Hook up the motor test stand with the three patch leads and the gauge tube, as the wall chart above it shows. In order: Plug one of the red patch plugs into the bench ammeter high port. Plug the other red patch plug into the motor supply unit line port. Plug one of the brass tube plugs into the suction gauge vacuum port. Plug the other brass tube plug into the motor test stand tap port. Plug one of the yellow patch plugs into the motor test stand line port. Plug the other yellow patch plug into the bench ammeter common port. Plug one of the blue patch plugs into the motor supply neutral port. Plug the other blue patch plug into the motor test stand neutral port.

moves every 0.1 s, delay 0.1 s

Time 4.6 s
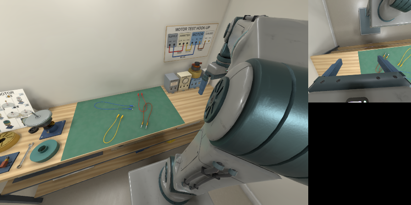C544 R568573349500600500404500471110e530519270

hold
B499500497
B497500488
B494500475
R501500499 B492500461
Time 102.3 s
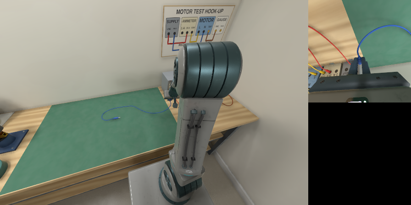C544 R531628396493587550401499487012e524521298

R543499526500487499500
R540500536500490500500
R534500542
R523505541
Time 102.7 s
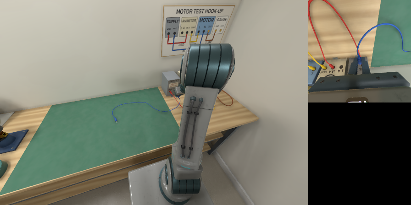C544 R547627407485587548404499472012e530525309

R514511536
R505517528
R498521521
R495519513
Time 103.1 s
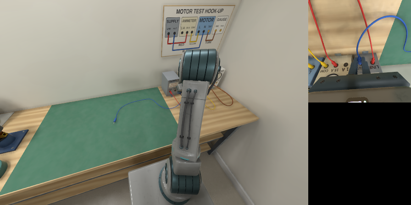C544 R552632421485587547404499472012e533532323

R496513508
R498506503
hold
hold
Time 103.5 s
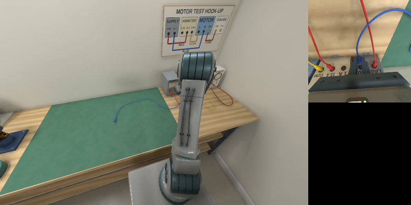C544 R550637424485587548404499472012e533535328

R500500500
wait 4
R499500503499500499500
R499500505
R498500506498500499500
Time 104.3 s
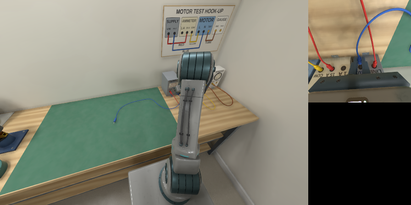C544 R550637424486587547404500472012e533535329

R499499505
R498499505
R498500506
R498500506
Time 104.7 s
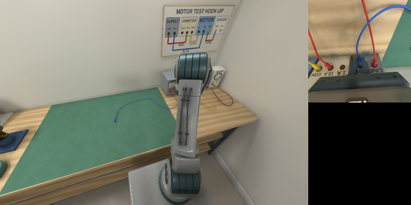C544 R549637426486588546404500472012e531536331

R498500506
R499500506
R499500506
R498500506
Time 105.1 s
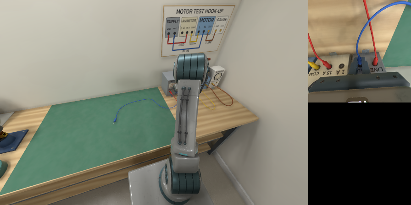C544 R549637429486588546404500472012e531537332

R498500507500500500500
R498500508
R498500507
R497500509
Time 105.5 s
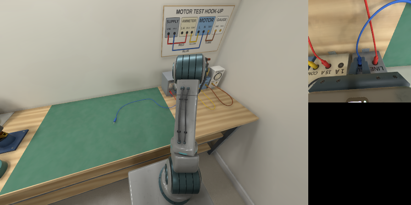C544 R548637430486588545404499472012e530538334

R497500510
hold
hold
R499500503
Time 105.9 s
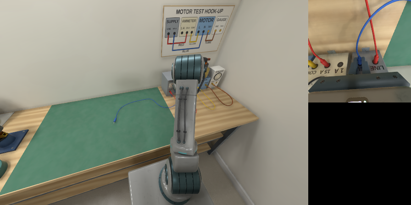C544 R548637432486588545404499472012e530539335

R500500501
R500500499
R500500498
R500500498
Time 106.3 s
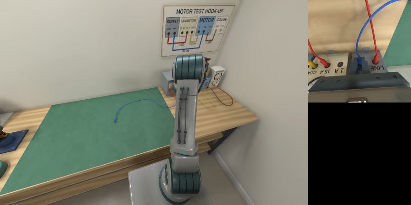C544 R548637431486588546404500472012e530539334

hold
R501500498
hold
hold
R500500500500500500500
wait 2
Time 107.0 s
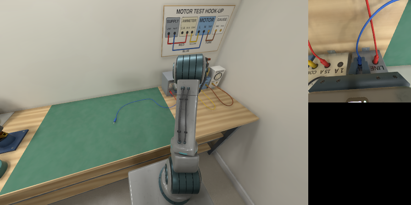C544 R548637431486588546404500472012e531538334

hold
R500500499500500500513
hold
hold
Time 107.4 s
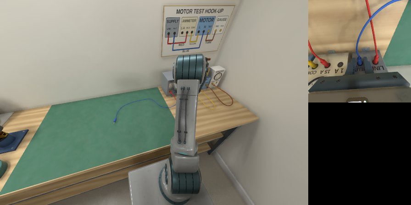C544 R548637431486588546404500472025e531538334

hold
R501498499
R502494495
R503487489
R503478481499499500500
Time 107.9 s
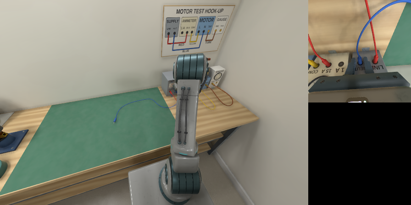C544 R548636430486588546404500472025e531538333

R495473475499494500500
R479475471500484500500
R464483472500475500500
R454492476500470500500
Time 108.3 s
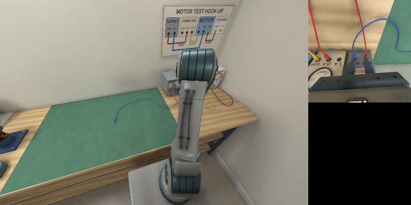C544 R544626420480588544409500458025e531531323

R450499480500468500500
R448502481500468500500
R449502480500468501500
R450502480499468501500
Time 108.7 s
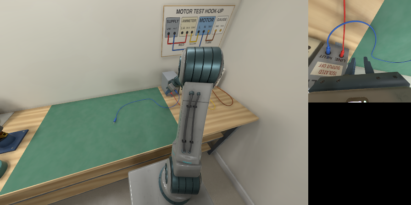C544 R524625411464588532435501424025e531529318

R451502480499468500500
R451501480500468500500
R451501480500468501500
R451501480500468501500
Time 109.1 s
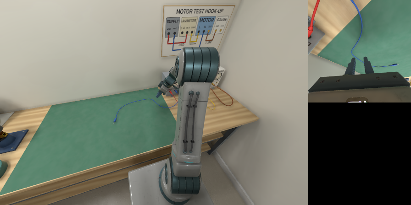C544 R504626403453588513475500403025e529529319

R452502480500468500500e486506510
R452501479500468500500
R453501479499468500500
R454501480499469500500
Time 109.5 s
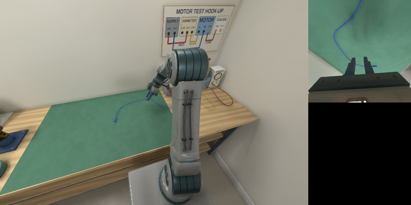C544 R485626394452587491519500402025e524531323

R454502480499469501500
R454501480500468501500
R455501480500468500500
R455501480500468500500
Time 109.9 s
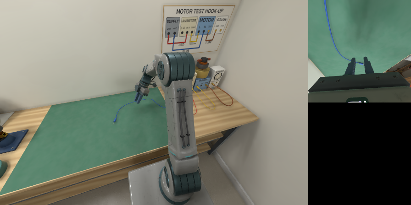C544 R466627386461587471560500420025e518535329

R455502480499469500500
R455501481499469500500
R455502482500469500500
R455503481500468501500
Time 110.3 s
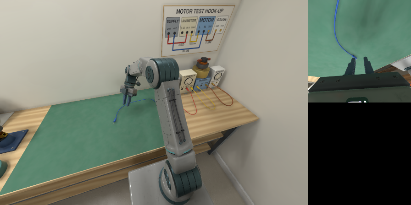C544 R448627378477587456588499453025e508542335

R460508481499471500500e465523510
R468516483499477500500e469520507
R478522486500485500500
R490520491500492500500
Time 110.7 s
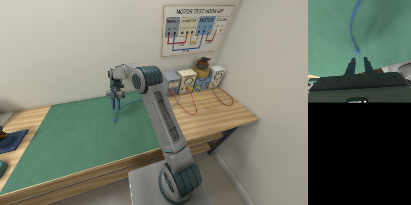C544 R434632371495586450599499489025e495551339

R497513495
R500506498
hold
hold
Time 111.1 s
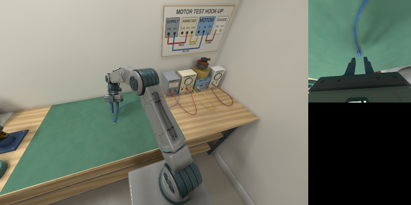C544 R432637369497586450600499493025e492553340

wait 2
R500504497
R499510493
R498519486499500501500
R497525482
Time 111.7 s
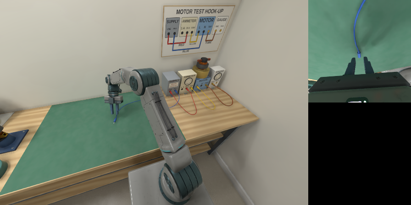C544 R432639367497586450600499493025e492553340

R497525484499500500500
R498519489
R499513495
R500507498
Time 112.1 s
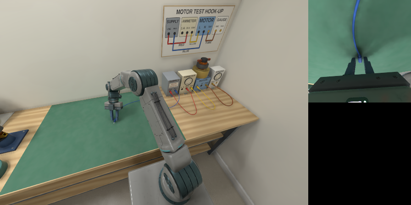C544 R431648361497586449600500493025e491554341

R500503499
hold
R500503499500500500476
hold
hold
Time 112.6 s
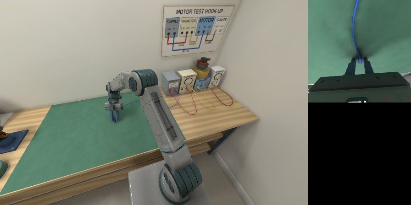C544 R431649361496586449600500493013e491555341

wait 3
R500496499
R500488499
R503471500500502500500
R510460502500506500500
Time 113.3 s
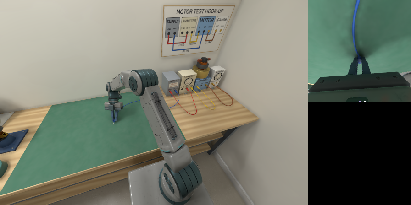C544 R431647361496586449600500493012e491554340

R526461505500515500500
R543471508499523500500
R554484511499529500500e540468477
R557493512500532500500
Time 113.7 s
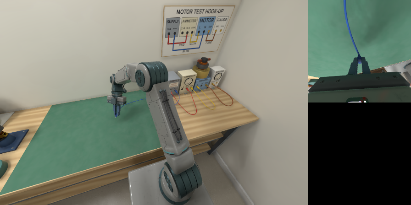C544 R440633363487586450597500474012e501543334

R558497512500533500500
R560497513500533500500
R560498514500533500500
R559498513500533499500
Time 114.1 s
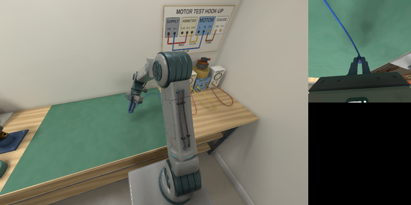C544 R463631368466586461576500434012e516533324

R560498513500532499500
R561498514500532499500
R561498515500532500500
R561498514500533500500
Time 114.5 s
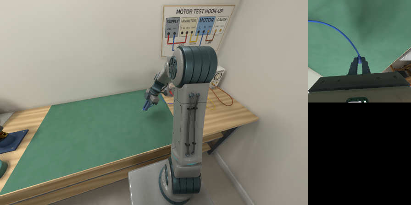C544 R487630374453586480539500408012e526527315

R562498514501533499500
R562498514500533499500
R562498515500533499500
R563498514500533500500
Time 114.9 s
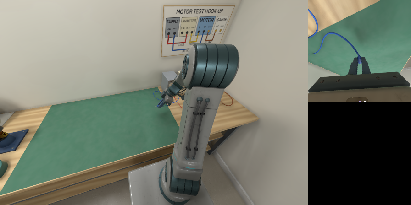C544 R512629380449586503493500400012e532525309

R564498514500532500500
R564498514500532499500
R564498514500533499500
R565498514500533499500
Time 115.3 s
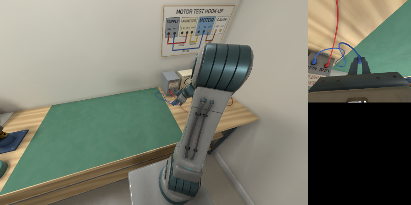C544 R538629386456586525450499413012e537524306

R567498516500532500500
R567499520500530500500
R566498525500526499500e510510521
R564498529500523499500
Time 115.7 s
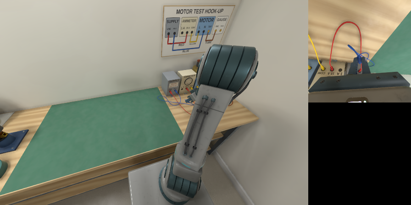C544 R564628392471586541418499443012e541526309

R560499534500518499500
R557499537501514499500
R553499542501509499500
R548499547
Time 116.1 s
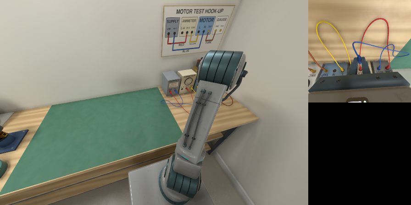C544 R589627405483587547405499467012e547532321

R546500550500502500500
R543502550
R535507548
R526512545
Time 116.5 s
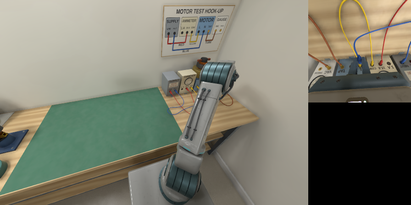C544 R608627424485587547404499472012e559547337

R512519537
R502522528
R496518518
R496511512
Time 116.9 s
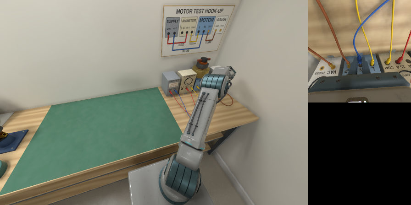C544 R615634439485587547404499472012e566564347

R497505505
hold
hold
hold
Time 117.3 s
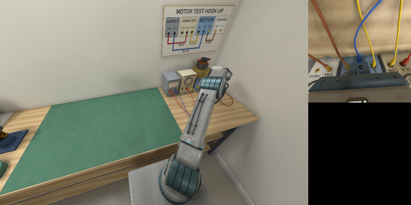C544 R614637442486587548404499472012e567566349

R500500500
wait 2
R500500501
R500500503
R499500504
R499499504
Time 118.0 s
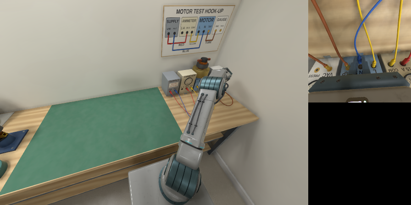C544 R614637443485587548404499472012e567567349

R499499504
R499499504
R498500505
R498499505
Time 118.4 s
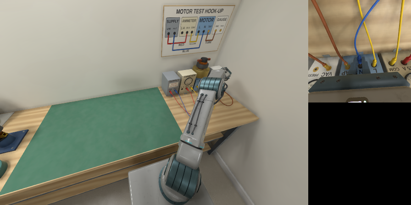C544 R613637445485587548404499472012e567568350

R498500506
R499500506
R499500506
R498500505
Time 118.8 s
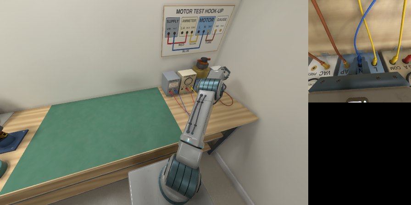C544 R613637447485587548404499472012e567570351

R498500506
R498500506
R498500507
R498500508501501500500
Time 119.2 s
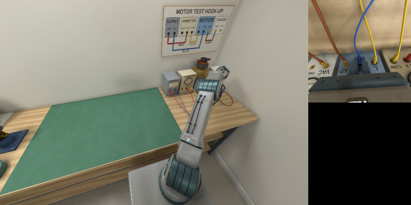C544 R612637449485587547404499472012e567572352

R498500508
R497500509
R497500510
R497501509
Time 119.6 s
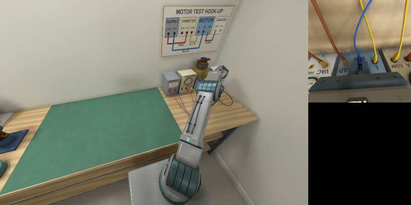C544 R611637450486587547404499472012e567574353

hold
hold
R499500503
R499500501
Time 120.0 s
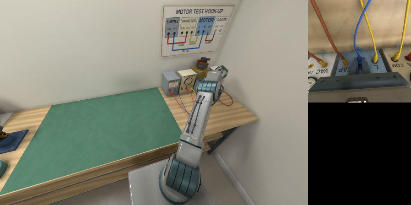C544 R611637451486587547404499472012e567575353

R500500499
R500500498
R501500498
hold
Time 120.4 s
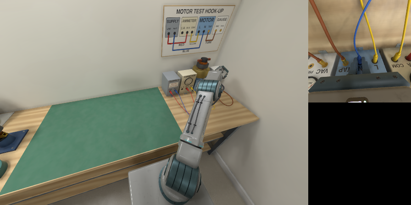C544 R611637450486586549404500473012e567573352

R500500498
hold
hold
R500500500500500500500 B500500500
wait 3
R500500500500500500512
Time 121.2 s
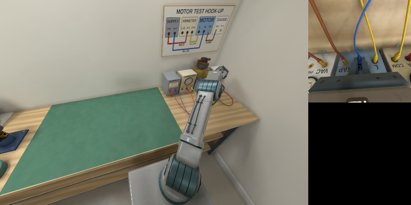C544 R612637451486586549404500473012e567573352

hold
hold
hold
R500498498
R502494494
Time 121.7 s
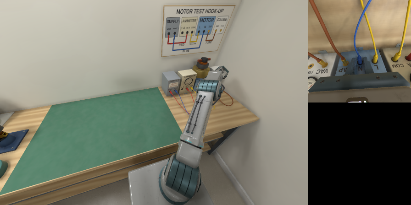C544 R612637451486586549404500473024e567573352

R503486487499500500500
R506476480
R507467473500500500508
R510460467
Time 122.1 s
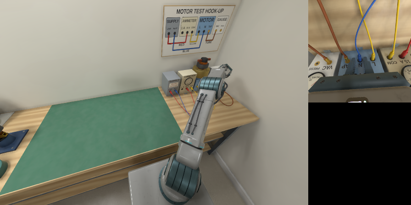C544 R613630445486587548404500473024e567568350

R511455462500500500514
R511452460
R511452458499500500511
R511455459
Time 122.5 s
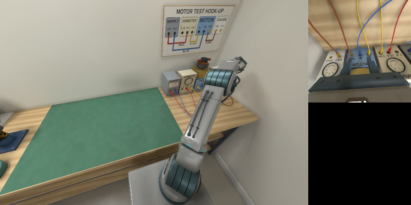C544 R618612430486586549404500473056e565554339

R510461465499500500504
R507472475
R504483486
R502494494
